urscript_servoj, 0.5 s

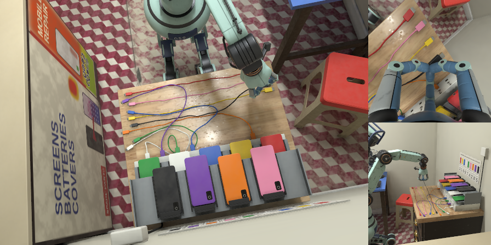R joints -17 11 80 15 68 -11, 507 215 103, 5 33 -94, 92 35 17, 1, tips 0 -9 132, 7 4 129, -6 5 133. Torso joints 60. Base. Camera 867 -41 1054, -28 -2 -96, 17 98 -7
servoj([-0.2962, 0.1943, 1.3919, 0.2540, 1.1919, -0.1836])
rq_move(254)
set_thumb([0.000, -0.009, 0.132])
set_index([0.007, 0.004, 0.129])
set_middle([-0.006, 0.005, 0.133])
set_torso([0.060])
set_base([0.000, 0.000, 0.0000])

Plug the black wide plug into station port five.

servoj([-0.2487, 0.0208, 1.5058, 0.2157, 1.1494, 0.1586])
rq_move(255)
set_thumb([0.000, -0.003, 0.128])
set_index([0.002, 0.002, 0.127])
set_middle([0.002, -0.001, 0.126])
set_base([0.000, 0.000, 0.0001])
